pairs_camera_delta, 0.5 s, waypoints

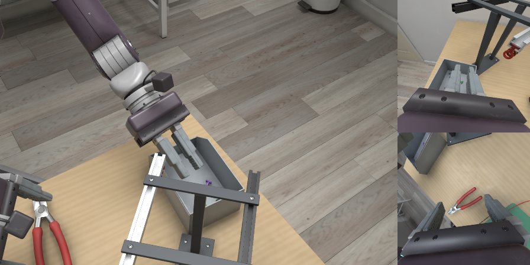R -239 143 583, 27 40 88, -5 91 -40, 94. L -16 58 689, 56 83 -3, -79 52 -33, 18. Camera 1481, 5 -65 -76

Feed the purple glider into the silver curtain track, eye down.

R: position x=+1 y=+0 z=+0 rotation rx=-0.1 ry=+0.1 rz=+0.0 | L: position x=+43 y=+43 z=+53 rotation rx=+12.6 ry=-28.6 rz=-2.9
